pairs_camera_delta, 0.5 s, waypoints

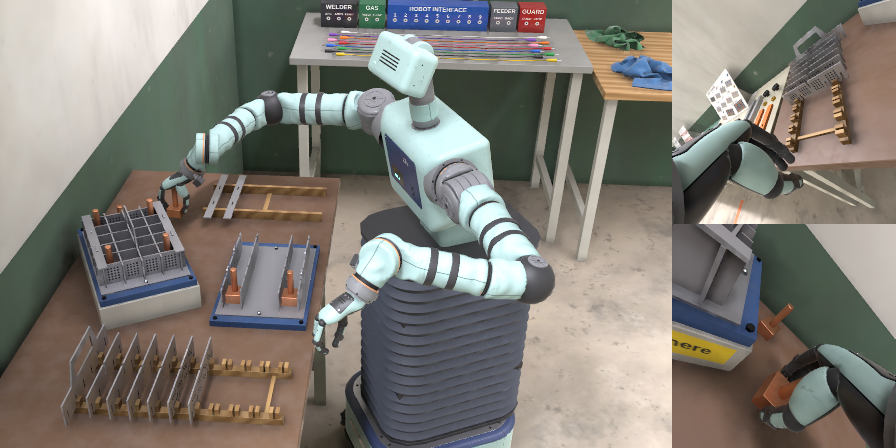R -419 -40 2087, -1 85 52, -98 -10 15, 32, tips 13 15 104, 17 60 105, 3 60 105. L -12 229 1525, -8 87 48, 83 -22 52, 14, tips 12 -26 105, 17 -52 106, 4 -53 106. Base. Camera 1105, 0 -85 -52

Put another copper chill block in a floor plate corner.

R: position x=+46 y=-48 z=-57 rotation rx=-0.8 ry=-8.9 rz=-6.3 grip=-15 thumb thumb_x=+1 thumb_y=+22 thumb_z=-6 index index_x=+0 index_y=-14 index_z=-4 middle middle_x=+0 middle_y=-8 middle_z=-3 | L: position x=+1 y=+0 z=+0 grip=-1 thumb thumb_x=+0 thumb_y=+0 thumb_z=+0 middle middle_x=+0 middle_y=+0 middle_z=+0 | base forward=+0 left=+0 turn_left=+0.0
